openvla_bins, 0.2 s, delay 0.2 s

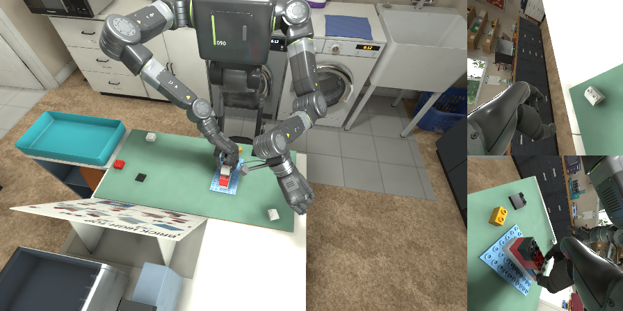R -28 47 832, -10 94 34, 98 15 -13, 15, tips 15 26 124, 15 67 125, 7 45 63, -10 42 56, -22 42 51. L 203 141 721, 48 41 77, -23 -79 56, 31, tips 15 -15 124, 15 -78 125, 6 -43 74, -10 -41 66, -21 -39 60. Base. Camera 781, -1 -58 -81

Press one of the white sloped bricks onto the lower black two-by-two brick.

128 129 127 128 127 127 1 128 128 128 128 128 128 128 128 128 128 128 128 128 128 128 128 128 128 128 128 128 83 128 128 128 128 128 128 128 128 128 128 128 128 128 128 128 128 128 128
